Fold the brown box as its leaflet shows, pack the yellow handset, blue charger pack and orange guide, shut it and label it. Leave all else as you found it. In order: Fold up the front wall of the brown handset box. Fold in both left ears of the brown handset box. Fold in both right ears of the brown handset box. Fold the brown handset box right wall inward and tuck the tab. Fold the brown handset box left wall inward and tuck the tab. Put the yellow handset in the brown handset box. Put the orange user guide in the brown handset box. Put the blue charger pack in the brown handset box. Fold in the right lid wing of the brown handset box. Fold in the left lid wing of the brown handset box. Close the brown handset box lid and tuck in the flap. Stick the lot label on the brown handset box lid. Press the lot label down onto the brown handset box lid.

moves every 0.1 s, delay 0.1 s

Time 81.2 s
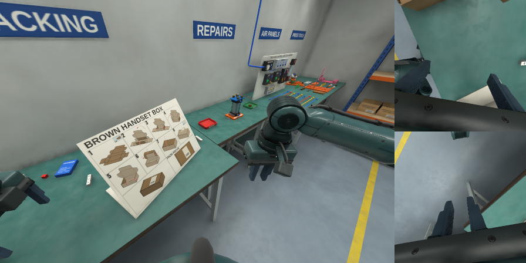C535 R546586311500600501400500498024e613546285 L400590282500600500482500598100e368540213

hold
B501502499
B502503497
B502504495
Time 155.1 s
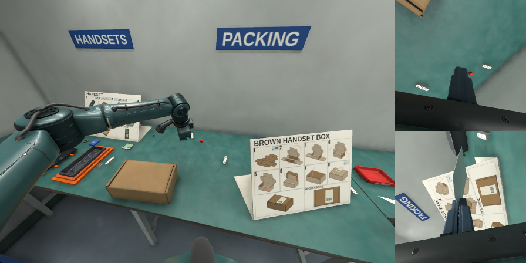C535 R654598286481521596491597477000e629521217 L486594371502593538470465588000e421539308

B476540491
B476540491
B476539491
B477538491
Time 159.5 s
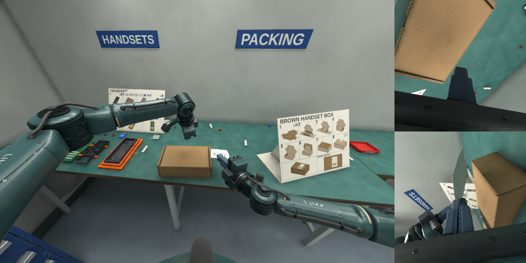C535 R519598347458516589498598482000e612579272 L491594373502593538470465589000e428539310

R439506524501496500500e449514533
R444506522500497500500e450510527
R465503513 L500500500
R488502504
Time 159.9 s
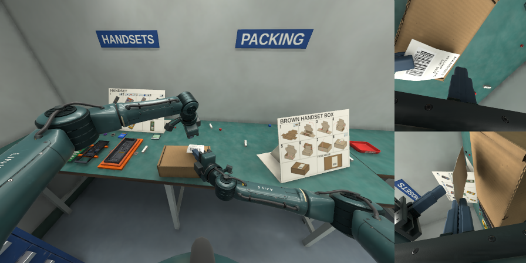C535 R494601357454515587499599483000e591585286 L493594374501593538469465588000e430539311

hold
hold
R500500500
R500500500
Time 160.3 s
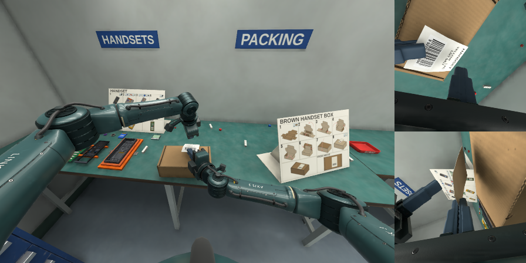C535 R491601358453515587499598483000e587585288 L493594374501593538469465588000e430539311

R500503500500499500500 L500507503
R499508499500498500500 L500519507499500500500
R499512498500497500500 L499529510
R498513498500496500500 L499532512499500500500
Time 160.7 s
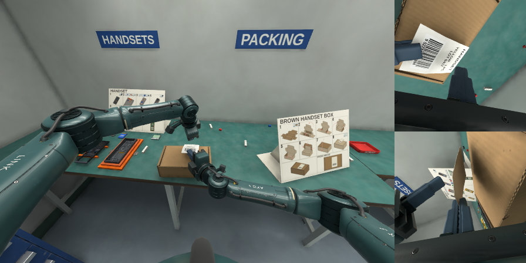C535 R491604358451515586499598483000e588586287 L493601376501593537469466589000e433543311

R499512497 L499528510
R499512497 L500522507
R500512496500499500500 L500517504
R500512496 L500515502500500500500
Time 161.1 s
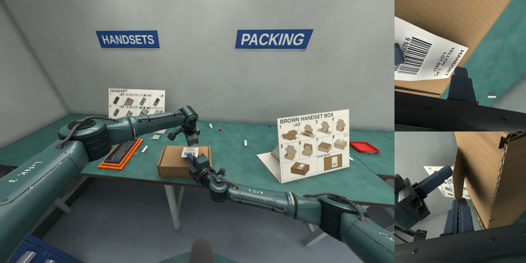C535 R490609357449515585500598483000e588588285 L493610379501593536469466589000e435548311

R501509497 L500514500
R500505499 L500513500
R499501500500500500510 L500510500
R499500500500500500508
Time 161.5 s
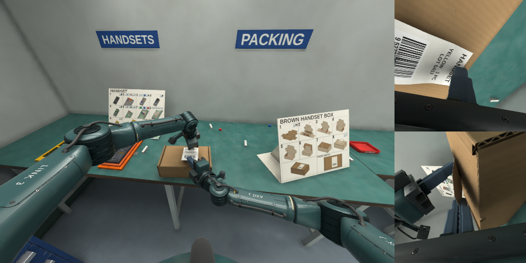C535 R490612356449515584500598483002e588590284 L493616380501593536469466589000e437552311

hold
hold
hold
hold
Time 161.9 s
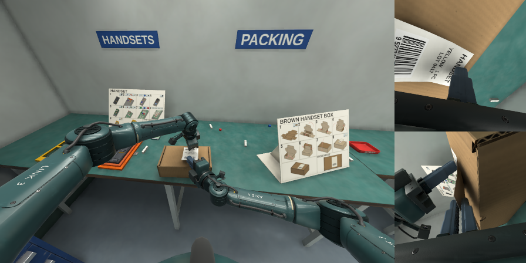C535 R490612356448515584500598483007e587590284 L493616380501593536469466589000e437552311

hold
R501500501
R501500502
hold
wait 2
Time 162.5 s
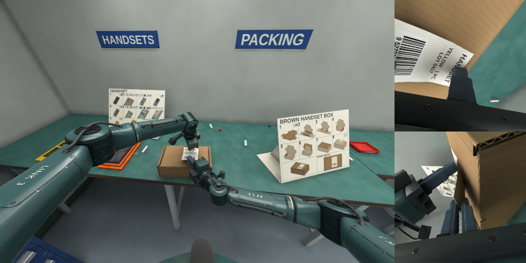C535 R490611356449515584500598483007e588590284 L493616380501593536469466589000e437552311

R505500491
R511500482
R514501478
R512503479499500500493e515499491
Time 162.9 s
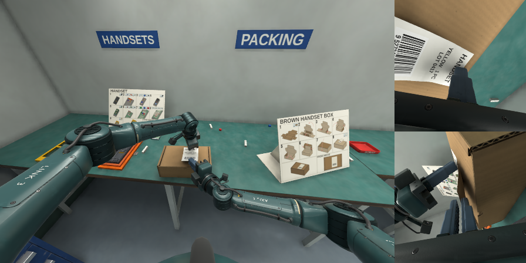C535 R493611351449515584500598483007e590590282 L493616380501593536469466589000e437552311

R506511482495500500500 L499497498499500500500e499494501
R499519485490500500500 L500491494497500501500
R493523491488500500500 L506492480492504505500
R491522498489500500500 L511497469487507508500
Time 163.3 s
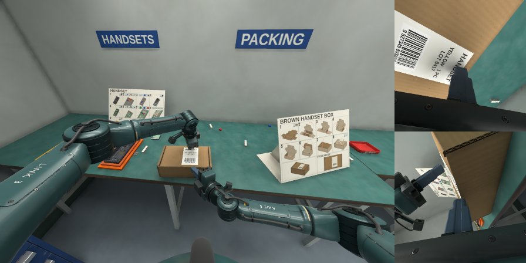C535 R495617344449523583500596473000e594590279 L493614378500594533469468590000e436550311

R494517505 L509505475490506507500
R498511508 L503509489495502503500
R499505506499500499500 L500511497
L500510499
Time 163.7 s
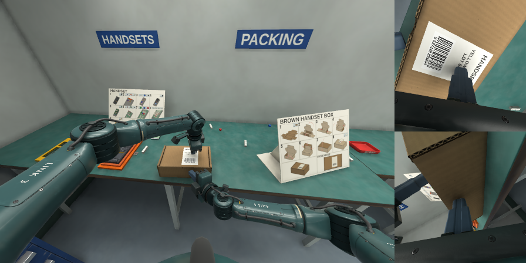C535 R493623346449529581500594466000e591591280 L496616369495597522478477595000e441550311

R500500501500500500500
hold
hold
L500506491497500499500
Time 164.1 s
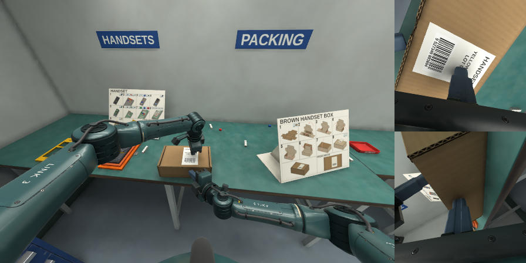C535 R493623346449529581500594466000e591591280 L496617369495597522478477595000e441550311

L500506483494500498500
L500507476492500498500
L499507474491501499500
L499506474491501499500
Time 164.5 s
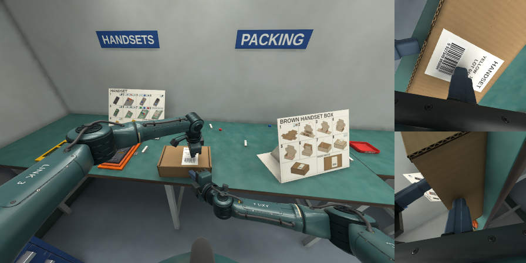C535 R493623346449529581500594466000e591591280 L496617364497599517477483596000e438551311

L499505476491500499500e492499499
L499498487495500500500e496495500
L497490503500500501500
R500500501 L491488525507500502500
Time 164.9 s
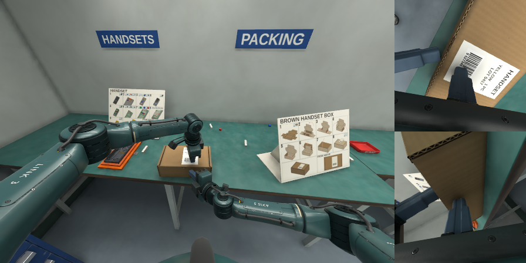C535 R493622346449529581500594466000e591591280 L496616357498600509477491597000e435550311

L487493540513500503500
L485497547515500504500
L486497546515500504500
L491504532511500502500
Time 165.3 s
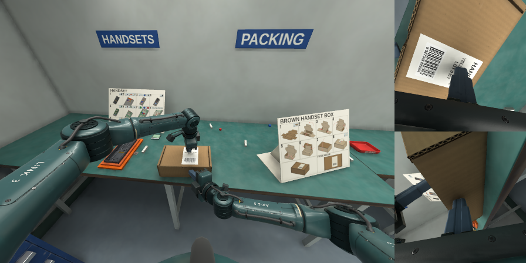C535 R493622346449529581501594466000e591591280 L490613376493596529478471593000e437548311

L497512514
L500511496499501500500
L500506484495501499500
L500505477493500498500e490498500
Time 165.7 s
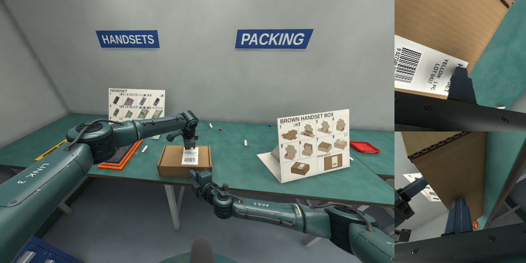C535 R493623346449529581501594466000e591591280 L489616378493595531479468592000e438550311

L499505475492500498500
L500506474491500499500
L499506473490500499500
L500506473490500498500
